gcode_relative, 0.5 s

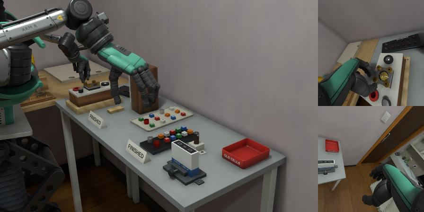R 261 -479 343, 1 -1 -100, 77 -63 1, 60, tips 15 9 124, 21 84 125, 4 84 125, -12 85 122, -27 87 109. L 391 381 130, 1 -1 -100, -60 -80 1, 24, tips 15 -27 124, 24 -66 125, 7 -67 125, -10 -40 66, -22 -39 60. Base. Camera -43 -1186 645, 43 82 -39, 88 -47 -3

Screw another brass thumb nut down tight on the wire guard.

T1 G91 G1 X0.0 Y0.0 Z0.0 A0.0 B0.0 C0.0 S60.5
T2 G91 G1 X2.7 Y-0.1 Z0.5 A0.5 B0.2 C58.3 S24.6
